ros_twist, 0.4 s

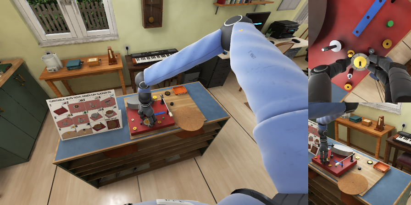R 666 -23 938, 0 0 -100, -71 -70 0, 46, tips 0 -35 176, 15 34 178, -15 33 178. Base. Head -7 46. Camera 138 -14 1678, 69 -8 -72, -12 -99 0

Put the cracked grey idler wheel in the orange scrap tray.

twist: {linear: {x: 0.001, y: 0.000, z: 0.015}, angular: {x: 0.00, y: 0.00, z: 0.00}}
gripper: {position: 0.030}
thumb: {thumb_x: 0.000, thumb_y: 0.008, thumb_z: -0.002}
index: {index_x: 0.000, index_y: -0.008, index_z: -0.002}
middle: {middle_x: 0.000, middle_y: -0.010, middle_z: -0.002}
cmd_vel: {linear: {x: 0.000, y: 0.000}, angular: {z: 0.000}}
head: {pan: 0.00, tilt: 0.00}
